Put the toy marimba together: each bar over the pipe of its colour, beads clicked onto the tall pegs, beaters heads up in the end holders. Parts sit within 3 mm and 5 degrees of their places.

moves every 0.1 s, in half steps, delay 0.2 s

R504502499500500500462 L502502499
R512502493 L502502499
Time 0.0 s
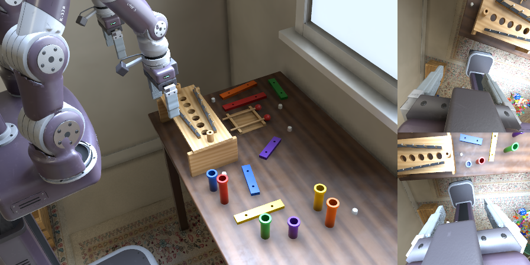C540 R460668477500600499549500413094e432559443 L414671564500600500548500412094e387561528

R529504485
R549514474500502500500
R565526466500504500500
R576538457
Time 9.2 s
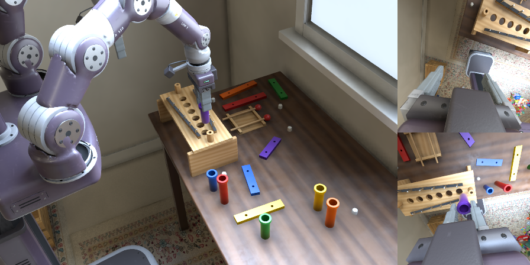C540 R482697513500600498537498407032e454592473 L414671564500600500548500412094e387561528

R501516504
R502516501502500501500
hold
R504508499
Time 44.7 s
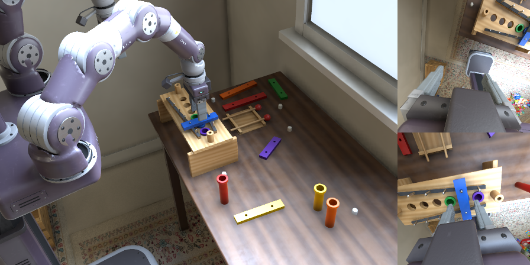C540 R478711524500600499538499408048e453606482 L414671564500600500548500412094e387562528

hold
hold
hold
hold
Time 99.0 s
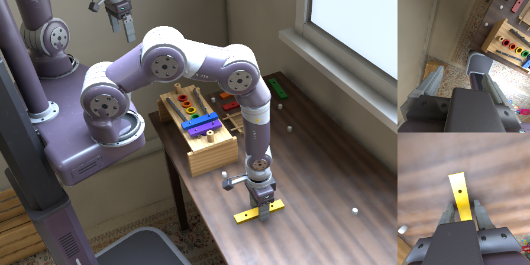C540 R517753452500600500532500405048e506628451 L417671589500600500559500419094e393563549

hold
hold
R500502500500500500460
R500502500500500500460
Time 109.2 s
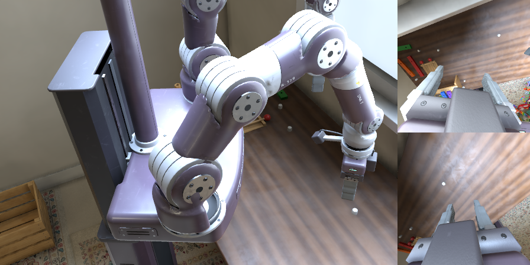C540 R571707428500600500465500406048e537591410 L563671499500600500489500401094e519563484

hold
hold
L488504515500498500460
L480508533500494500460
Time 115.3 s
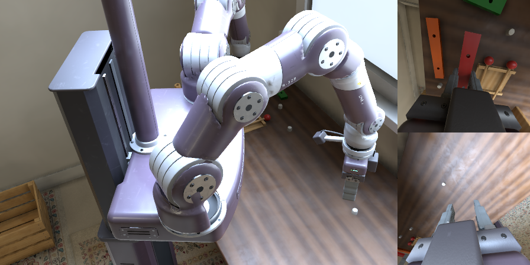C540 R572707428500600500465500406048e537591410 L516734587501600501537500407027e506620548

L434420470
L427430467
L421438462
L418446459498498501500
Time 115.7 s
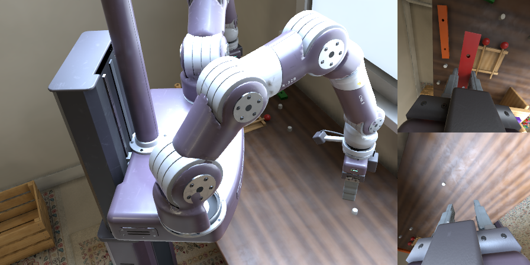C540 R571707428500600500465500406048e537591410 L503717582501600501537500407027e497602543

L413454457
L408462456
L406470457
L404478456
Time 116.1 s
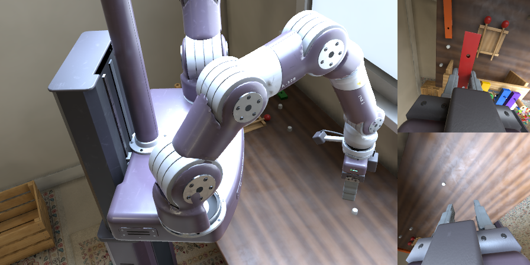C540 R571707428500600500465500406048e537591410 L486707574501600500538500407027e486591536

L408490456
L418504459
L436518470
L459528481501498502500
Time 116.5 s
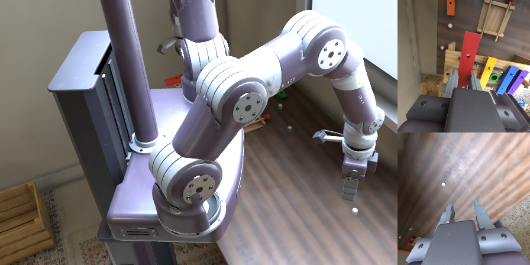C540 R571707428500600500465500406048e537591410 L467704566501600500537500407027e475587531

L480528490
L492522494
L499516496
L499512498
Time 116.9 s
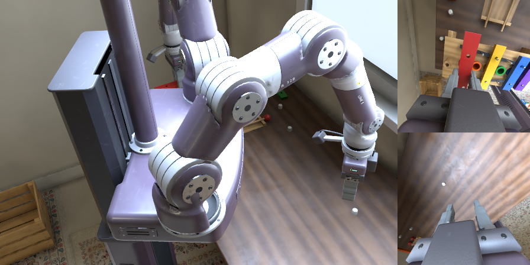C540 R571707428500600500465500406048e537591410 L462709563500600500538500408027e471590532

L500508500
hold
L499504498
hold
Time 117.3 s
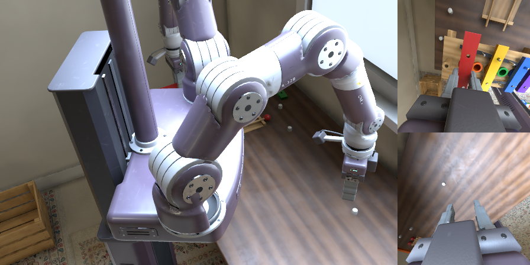C540 R571707428500600500465500406048e537591410 L462711563500600500538500408027e470592533

hold
hold
L502506499500502500500
L504514501500504500500
L504518501
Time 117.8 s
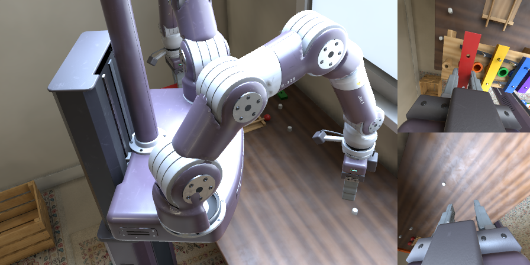C540 R571707428500600500465500406048e537591410 L462711563500600500538500407027e470592533

L502516499
L500512500
L499512498
L499512498
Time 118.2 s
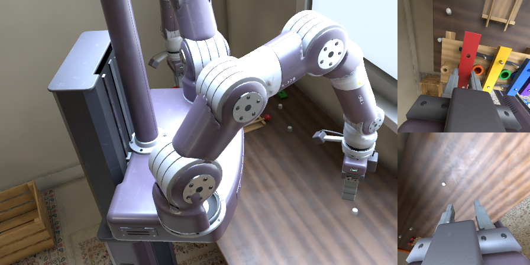C540 R571707428500600500465500406048e537591410 L462714564500600500537500407027e470595535

L499512498
L497514499
L499516498
L499518498
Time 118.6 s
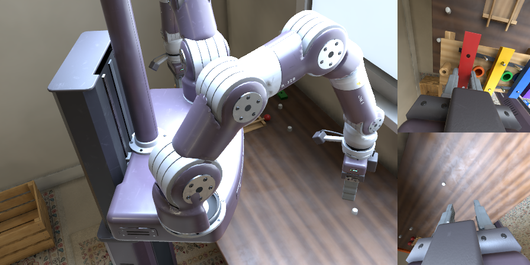C540 R571707428500600500465500406048e537591410 L462717564500600500537500407027e470597536

L500518500
L499516498
L499512498
L499506498
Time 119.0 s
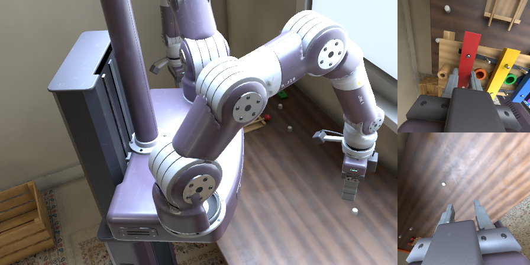C540 R571707428500600500465500406048e537591410 L462721564500600500537500407027e470600537

hold
hold
L499502498500500500511
hold
hold
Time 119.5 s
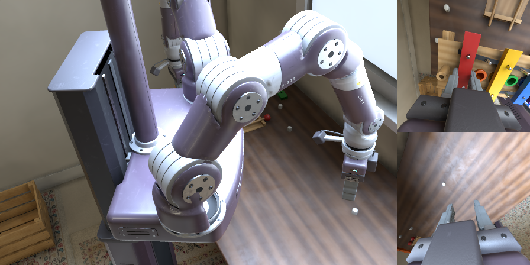C540 R571707428500600500465500406048e537591410 L462721564500600500537500407028e470600537

hold
L499496498
L499488498
L499476498
L499466498
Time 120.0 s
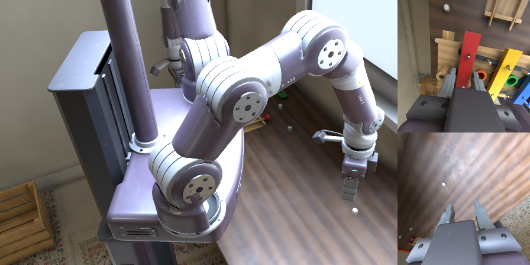C540 R571707428500600500465500406048e537591410 L462721564500600500537500407038e470599537

L506460500503494501500
L517458507507484502500
L537464514511476500500
L559474524515470499500
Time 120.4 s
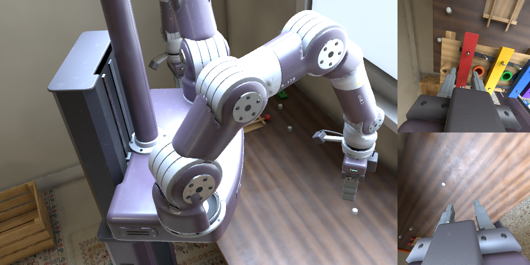C540 R571707428500600500465500406048e537591410 L463713564500600502539502408038e472592534

L575486526518466498500
L580494529520466495500
L581500531519466493500
L579502531518466491500
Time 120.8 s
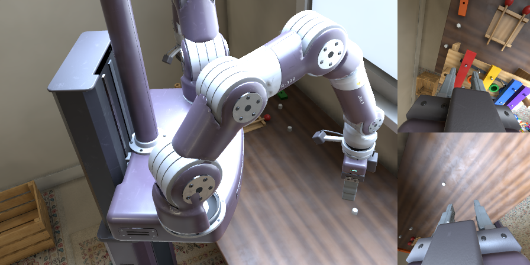C540 R571707428500600500465500406048e537591410 L476708569499599513559511420038e482588532

L580506529519468487500
Re499498503 L580508529518468485500e546516486
L578510528517468483500
L578510528517468481500
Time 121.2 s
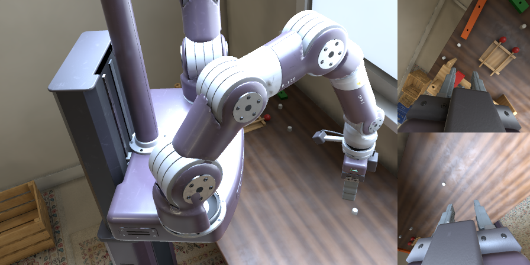C540 R571707428500600500465500406048e537591410 L492709575501597525577516438038e492590533

L576510528516470479500
L576512528513470476500
L573514527511470477500
L573514527509468478500
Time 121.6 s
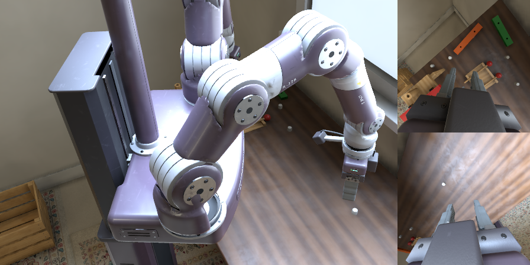C540 R571707428500600500465500406048e537591410 L508711581506593537591510459038e499598526

Re499498503 L576518528508468480500e541528509
L578520528505466483500
L577526526502464487500
L573528525502462489500
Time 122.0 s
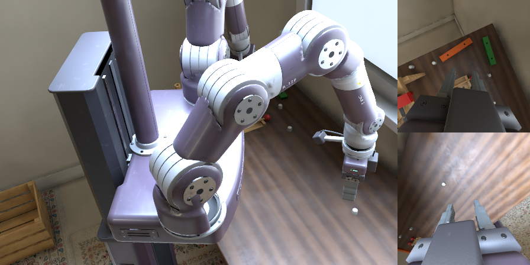C540 R571707428500600500465500406048e537591410 L524714587510589544598498481038e508604529

L568532525504462488500
L563536522504464488500
L553548517504468488500
L541564513505472490500
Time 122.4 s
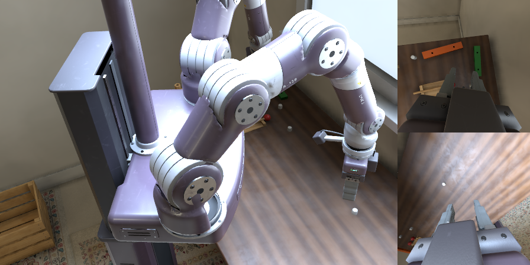C540 R572707428500600500465500406048e537591410 L540720592505588547599489508038e522610536

L529574511504482494500
L522572509503492497500
L515560507
L510540503
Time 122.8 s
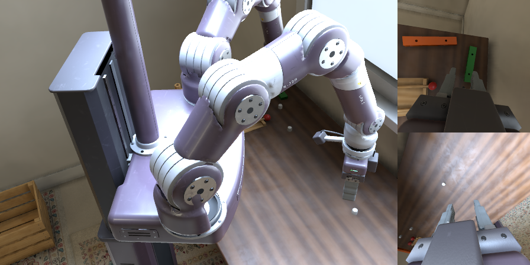C540 R572707428500600500465500406048e537591410 L548733595502587550595484525038e529624538

L503524501
L501510502
hold
L499502498
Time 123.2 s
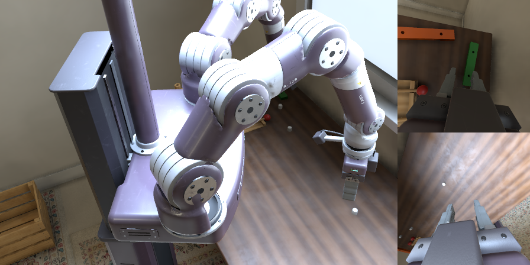C540 R572707428500600500465500406048e537591410 L550741596502586550595483525038e530631538

hold
hold
hold
L504506501
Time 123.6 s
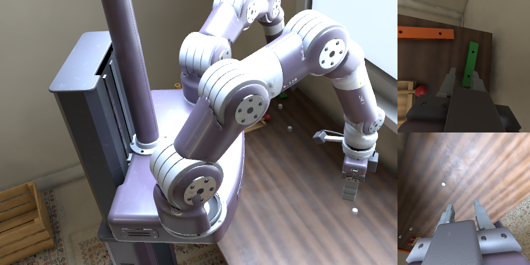C540 R572707428500600500465500406048e537591410 L550741596502586550595483525038e530631538

L514512504500502500500
L523522505
L527526505500502500500
L522530503
L513528502
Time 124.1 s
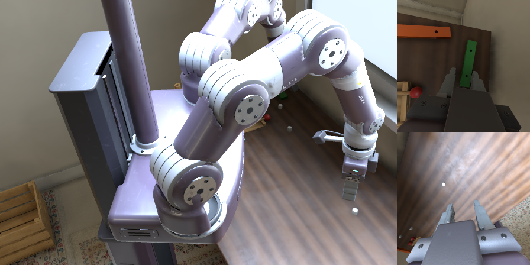C540 R572707428500600500465500406048e537591410 L554744597502587550596483524038e533636539

L504524499
L499518498
L497512499
hold
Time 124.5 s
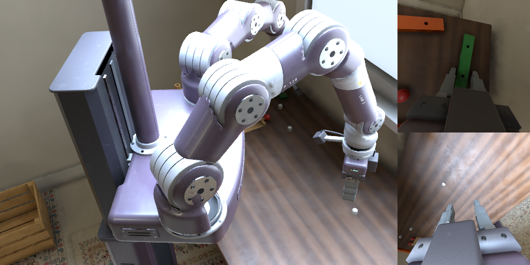C540 R572707428500600500465500406048e537591410 L557749597502587550596483524038e534641538

L499502498
hold
hold
hold
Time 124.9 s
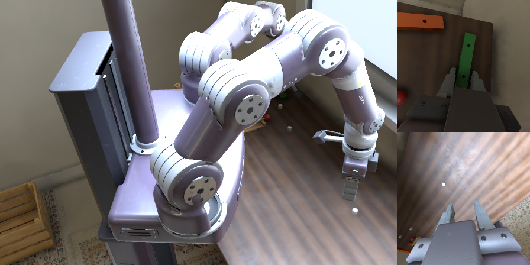C540 R572707428500600500465500406048e537591410 L557751597503587550596483524038e534642538

L497500499500502500462
hold
hold
hold
hold
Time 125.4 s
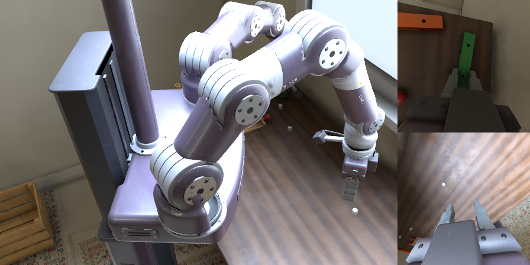C540 R572707428500600500465500406048e537591410 L557751597503587550596483523027e533642538

hold
L494480496
L489458493
L477434489
L462422484
L455408480
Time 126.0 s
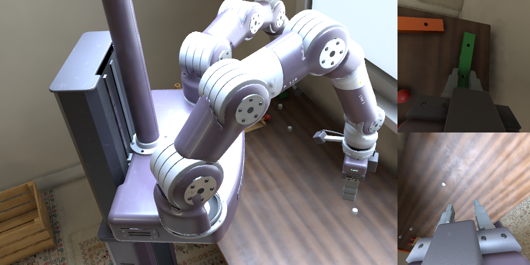C540 R572707428500600500465500406048e537591410 L556745597503586550596483523027e532634538

L452406479500496500500
L456416477500484500500
L461432474500470500500
L459448468499462503500
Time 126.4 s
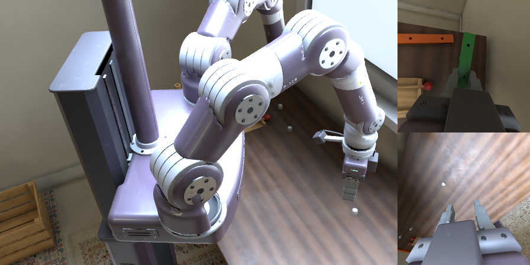C540 R571707428500600500465500406048e537591410 L547726593503586550595482525027e527614536

L450458460499460503500
L444464456501460502500
L442468455501460502500
L440472451499460503500
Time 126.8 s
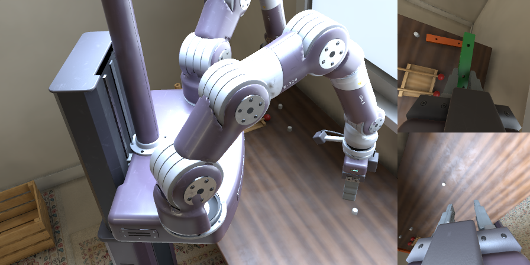C540 R572707428500600500465500406048e537591410 L539716587490587549586483549027e527603532

L442476450498460501500
L441478449500460500500
L440480449501460502500
L440482449501460502500
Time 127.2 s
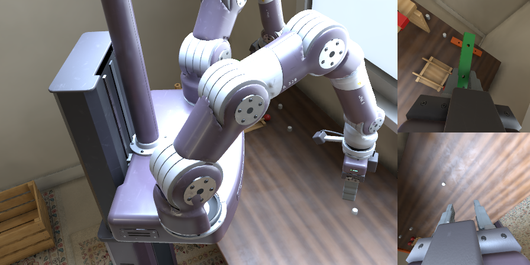C540 R572707428500600500465500406048e537591410 L527710578477587544569483570027e525596529

L439484447499460503500
L441486447499460503500
L441486447499460503500
L441488447500460500500
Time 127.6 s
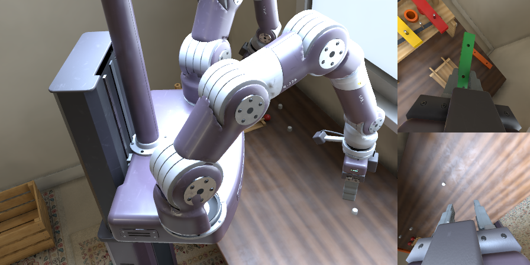C540 R572707428500600500465500406048e537591410 L515706568465587536547483587027e522591527

L441490447500460500500
L441492447501460502500
L441494447499460503500
L441496447498460501500
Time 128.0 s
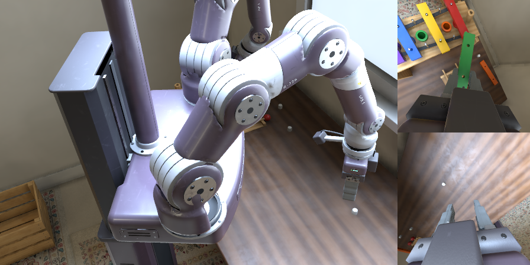C540 R572707428500600500465500406048e537591410 L503704558457587524521483596027e518588526

L443498446500460500500
L445502445500462500500
L445506445501462502500
L451512452501464502500
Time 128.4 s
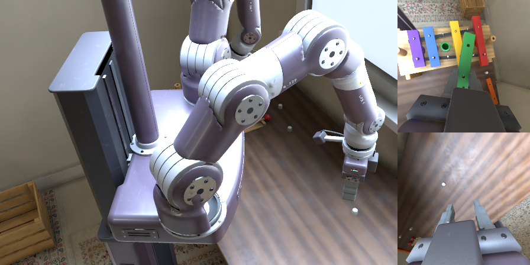C540 R572707428500600500465500406048e537591410 L492703547452587511492484598027e512586526

L461516461498470501500
L474520473498478501500
L484522484500484500500
L493522492
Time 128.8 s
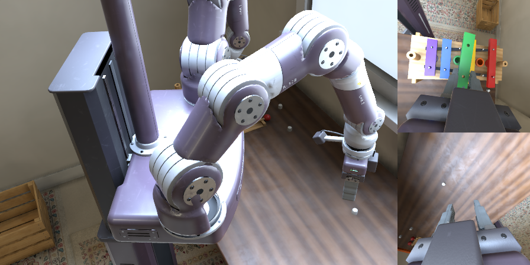C540 R571707428500600500465500406048e537591410 L482705538450587498469484594027e507588529

L497518497
L499514498
L499510498
L499506498
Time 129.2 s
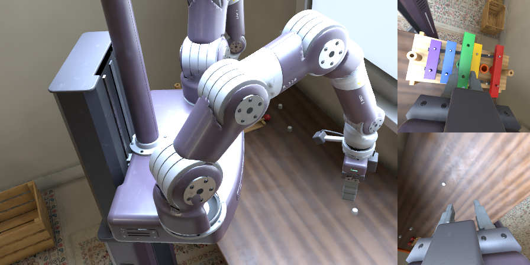C540 R571707428500600500465500406048e537591410 L481709537450587496465484592027e507591531

L497504499
hold
hold
hold
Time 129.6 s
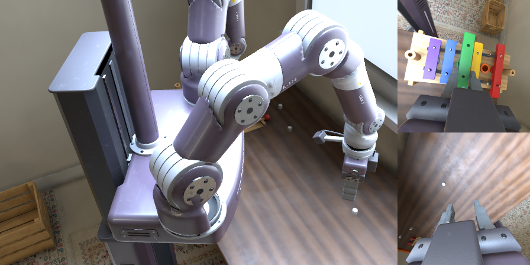C540 R571707428500600500465500406048e537591410 L481710537450587496465484592027e507592531

L503500501
L508502504502498499500
L506508504
L503512501501500497500
L500514500
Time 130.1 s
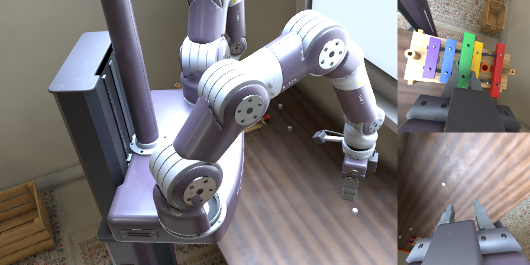C540 R571707428500600500465500406048e537591410 L482711538451587496464484592027e508593532

L499512498
L499512498
L499514498
L497516499
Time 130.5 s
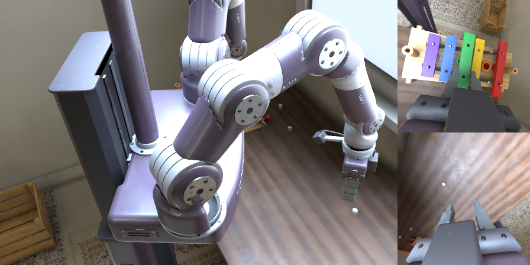C540 R571707428500600500465500406048e537591410 L482713538451587496464484592027e508595532

L497516499
L499518498
L499520498
L499518498
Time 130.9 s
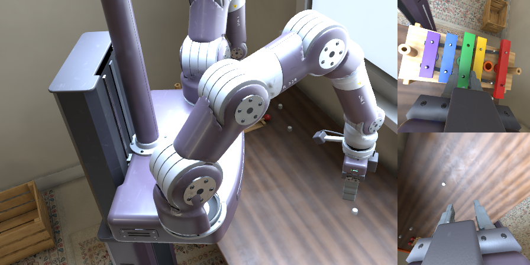C540 R571707428500600500465500406048e537591410 L482716538451587496464484592027e508598534

L497512499
L497506499
hold
L499502498
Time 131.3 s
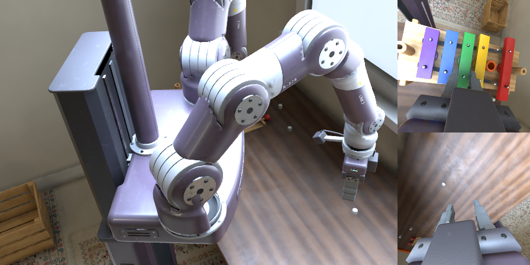C540 R572707428500600500465500406048e537591410 L482719538452587496464484592027e508600534

hold
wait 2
L497502499500500500510
L497502499500500500504
Re499496503 L497496499e497492491
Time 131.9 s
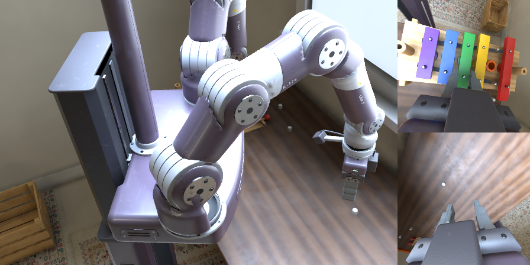C540 R571707428500600500465500406048e537591410 L483719538451587496464484592036e509600534

L497488497
L499476496
L499466496
L499466498501502496500
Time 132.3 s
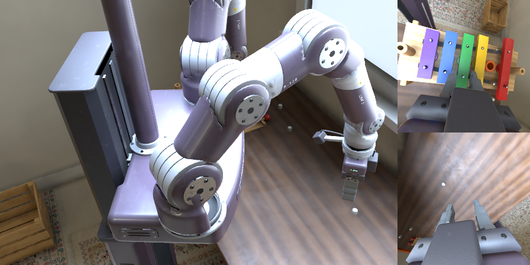C540 R571707428500600500465500406048e538591410 L482716538451587496464484592031e508598533

L500478500500506487500
L502486499499510479500
L504488499499514473500
L506488500500516470500
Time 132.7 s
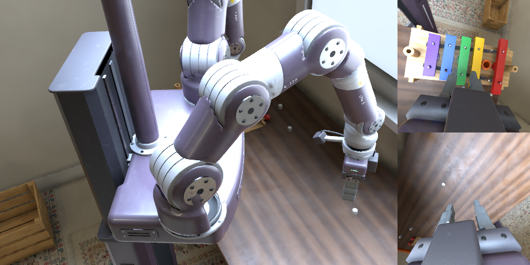C540 R572707428500600500465500406048e538591410 L483711538458591498467487593031e504590529

L506488498499516468500
L506488498499516468500
L506486498498518469500
L506492498496518472500
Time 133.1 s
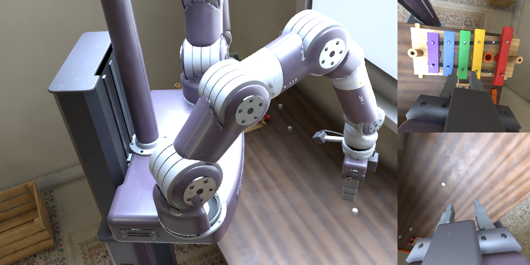C540 R571707428500600500465500406048e538591410 L484708539479598501476493597031e495583526

L506504498496514476500
L506510498498510482500
L503510497500508487500
L501506496499506492500
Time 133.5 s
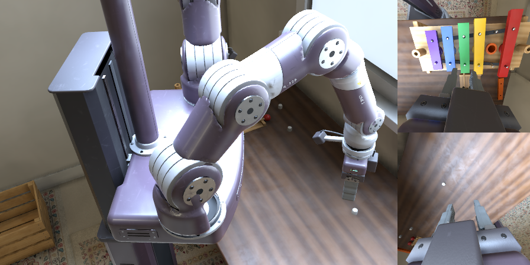C540 R571707428500600500465500406048e538591410 L486707539497600500487499599031e488581529

hold
hold
hold
hold
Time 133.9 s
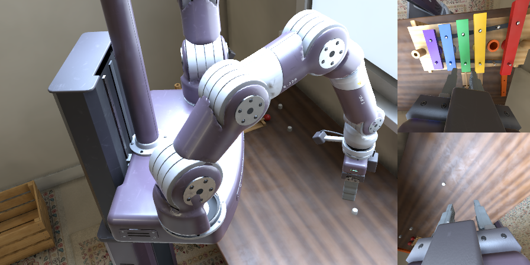C540 R571707428500600500465500406048e538591410 L486707539500600500489500599031e486581530

hold
L499504496
hold
L499504496
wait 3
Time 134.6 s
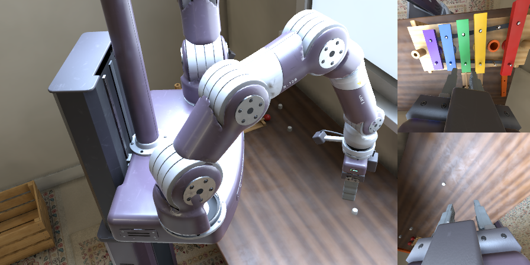C540 R571707428500600500465500406048e538591410 L486708538500600500489500599031e486582529

B496505507
B489514518
B481525531
B473533543
B466541554
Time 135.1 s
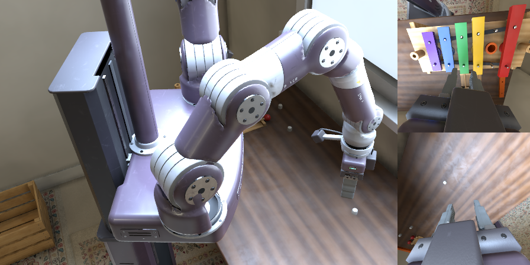C540 R570707434500600501468500405048e535591419 L481707542500600500486499599031e478582536

B461546561
B458550566
B457551568
B457550567
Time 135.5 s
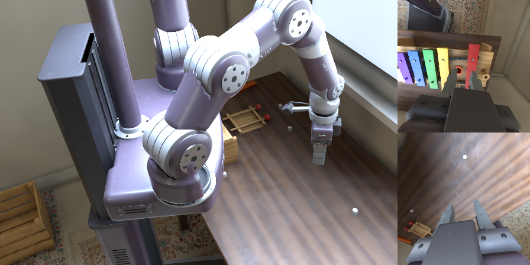C540 R554707469500600500484500401048e521591450 L449708562500600500470500595031e445582555

B460547563
B464542556
B470536547
B477528537
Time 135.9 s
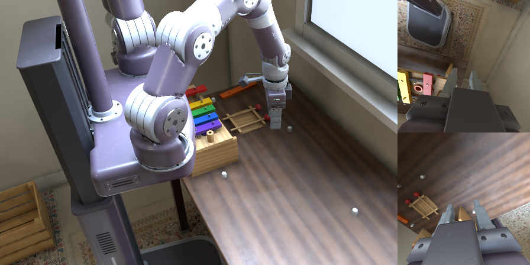C540 R528707506500600500502500400048e502591480 L408708577500600500453500588031e408581569

B485519525
B493508511
hold
hold
